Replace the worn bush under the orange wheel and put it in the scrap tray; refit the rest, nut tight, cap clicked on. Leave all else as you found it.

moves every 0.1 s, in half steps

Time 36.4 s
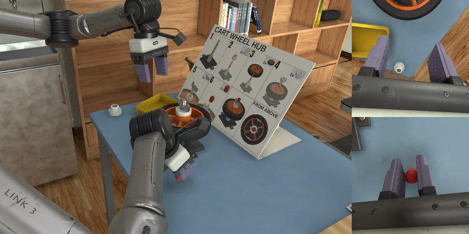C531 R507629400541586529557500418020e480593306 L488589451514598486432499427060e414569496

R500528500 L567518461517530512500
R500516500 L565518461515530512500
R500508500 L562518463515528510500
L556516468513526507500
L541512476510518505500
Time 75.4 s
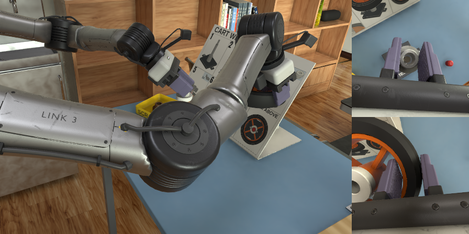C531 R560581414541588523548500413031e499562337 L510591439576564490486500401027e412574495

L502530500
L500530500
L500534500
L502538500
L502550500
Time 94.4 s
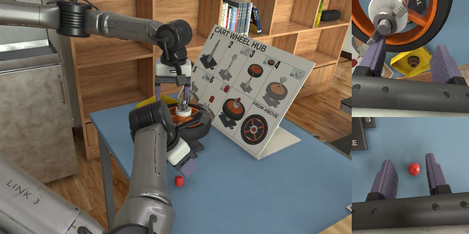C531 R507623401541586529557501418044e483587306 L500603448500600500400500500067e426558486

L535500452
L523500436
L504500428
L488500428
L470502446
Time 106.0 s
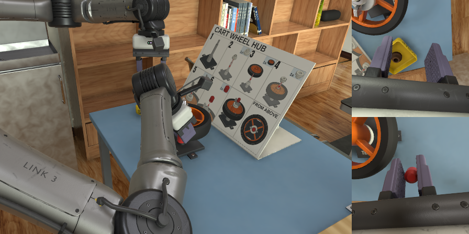C531 R508607411541587529558500419020e489583319 L484587450501598482400500497050e413556501

R506444589 L438498531486464498500
R506452595 L438498531486464498500
R506462591500498498500 L438498531486464498500
R505472583 L438498531486464496500
R503482563 L438500529489466495500
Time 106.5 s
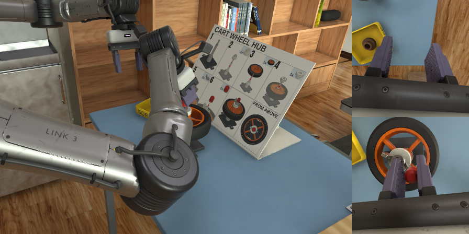C531 R509594436540587530560500420020e492578344 L467586459513595471408500461050e393561514

R501490542502498500500 L438502529489466495500
R502496522 L440500532489464495500
L442502532489466493500
L451502527491470493500
L464502520492478495500
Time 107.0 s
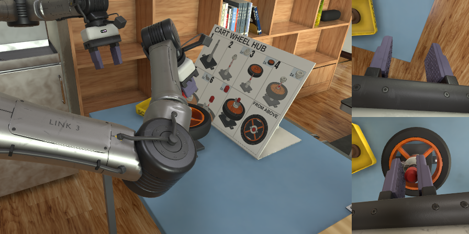C531 R510592442540586531561500421020e492576349 L452587467527591468424501435050e371563522

L479500512496488498500
L492500503498496500500
hold
hold
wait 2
R500502498
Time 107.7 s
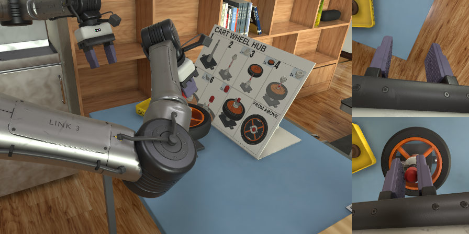C531 R510592442540586531561500421020e492576349 L449587468530590468427500431050e366562523

R502506498
R500510500
R500512500
R500512500
R500512500
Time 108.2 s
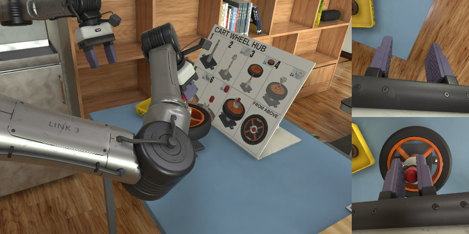C531 R510595442540586531561500421020e491578349 L449587468530590468427500431050e366562523

R500510500
R500510500
R500508500
R500508500
R500510500
R500512500
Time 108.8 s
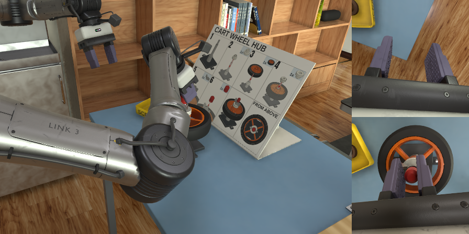C531 R510596442540586531561500421020e491578348 L449586468530590468427500431050e366562523

R500514500
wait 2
R500508500
R500504500
R500500500
R502496500
R502494500
hold
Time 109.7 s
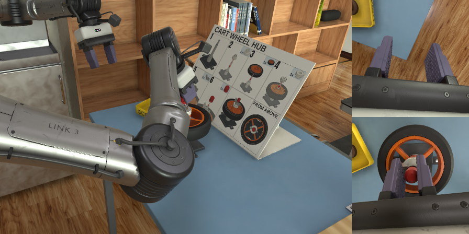C531 R510597442540586531561500421020e491578349 L449587468530590468427500431050e366562523

R500492500
hold
hold
R502500500
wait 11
R500500500500500500540
hold
hold
hold
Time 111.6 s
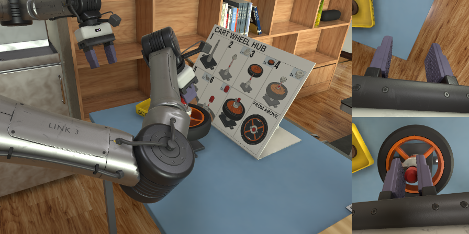C531 R510597442540586531561501421024e491578348 L449587468530590468427500431050e366562523

hold
hold
hold
hold
hold
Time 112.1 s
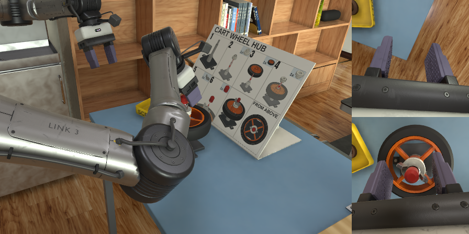C531 R510597442540586531561500421060e491578348 L449587468530590468427500431050e366562523

hold
R500498500
R498490498
R493478493
R487466489
R483460486
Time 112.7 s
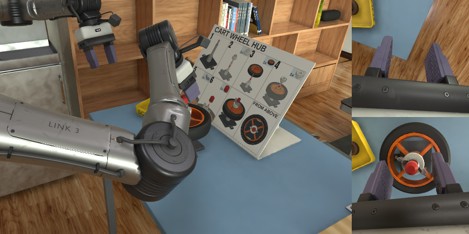C531 R508593440540586531561501421060e492577348 L449587468530590468427500431050e366562523

R482456478
R484456466
R490456443 L500500500
R499460421
R504466408
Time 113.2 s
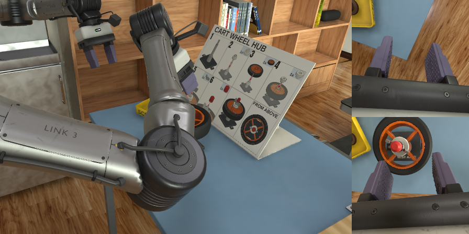C531 R505580426540586531561501421060e495573339 L449586469530590468427500431050e366562523

R506472404
R507480414
R508486428
R505490450
R503494468
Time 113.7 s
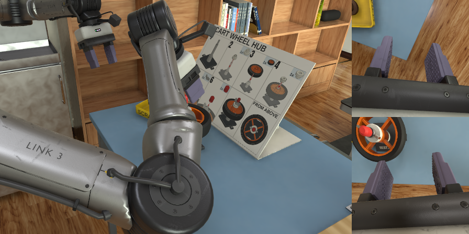C531 R507576408540586531561501421060e495571321 L449587468530590468427500431050e366562523

R502498484
R503500494
hold
hold
hold
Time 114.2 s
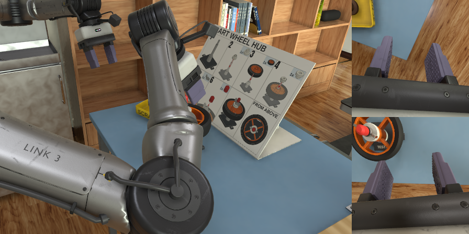C531 R507576407540586531561500421060e495571319 L449587469530590468427500431050e366562523

hold
hold
hold
hold
hold
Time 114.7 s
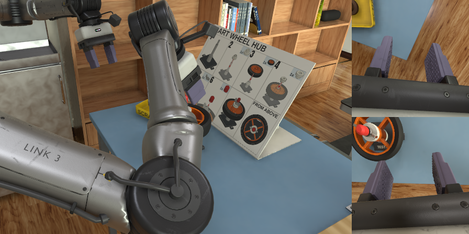C531 R507576407540586531561500421060e495571319 L449587468530590468427500431050e366562523

done
